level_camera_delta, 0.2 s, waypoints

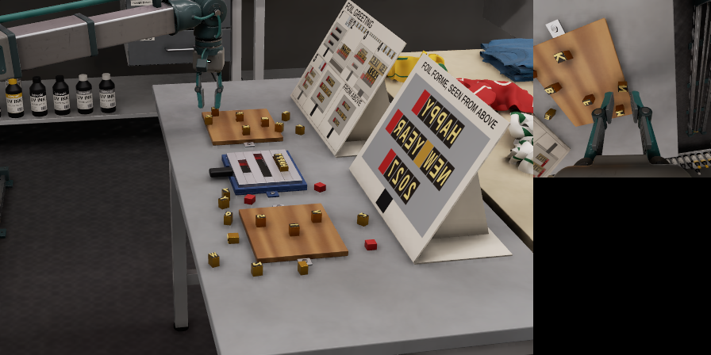R -128 738 2052, 0 100 0, -100 0 6, 27. Base. Camera 808, 1 42 91, 100 -2 0

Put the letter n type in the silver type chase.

R499509502500500500500 B500500500
